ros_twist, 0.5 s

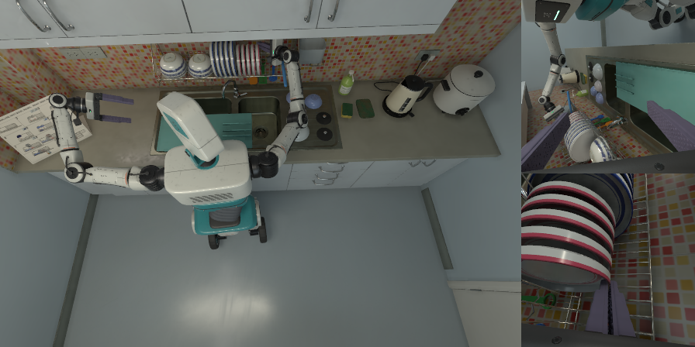R 767 -297 381, 80 49 -34, 42 -6 90, 3. L 401 362 398, 8 -86 -50, -5 50 -86, 128. Base. Camera -391 -174 1350, 39 -3 -92, -12 -99 -2

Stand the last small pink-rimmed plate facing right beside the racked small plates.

right_twist: {linear: {x: -0.001, y: -0.003, z: 0.008}, angular: {x: 0.00, y: -0.01, z: 0.00}}
right_gripper: {position: 0.024}
left_twist: {linear: {x: 0.000, y: 0.000, z: 0.000}, angular: {x: 0.00, y: 0.00, z: 0.00}}
left_gripper: {position: 0.128}
cmd_vel: {linear: {x: 0.000, y: 0.000}, angular: {z: 0.000}}
